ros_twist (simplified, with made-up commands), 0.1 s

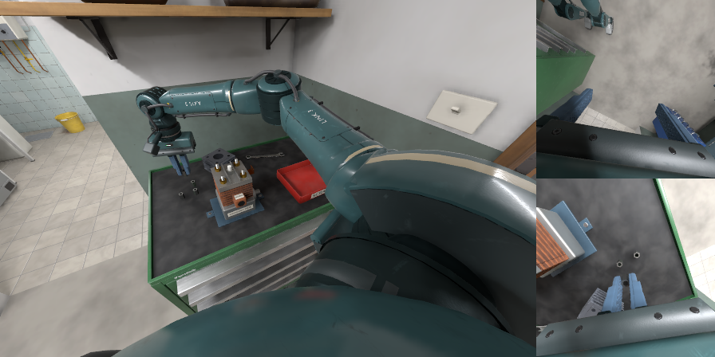R 586 -189 104, -1 0 -100, 58 81 0, 14. L 351 416 275, 0 0 -100, 0 100 0, 110. Base. Head -46 42. Camera 88 -60 463, 52 -53 -67, -72 -70 0

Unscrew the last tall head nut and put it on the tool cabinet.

right_twist: {linear: {x: 0.127, y: 0.062, z: -0.161}, angular: {x: -0.01, y: -0.02, z: -1.20}}
right_gripper: {position: 0.008}
left_twist: {linear: {x: 0.000, y: 0.000, z: 0.000}, angular: {x: 0.00, y: 0.00, z: 0.00}}
left_gripper: {position: 0.110}
cmd_vel: {linear: {x: 0.000, y: 0.000}, angular: {z: 0.00}}
head: {pan: 0.00, tilt: 0.00}
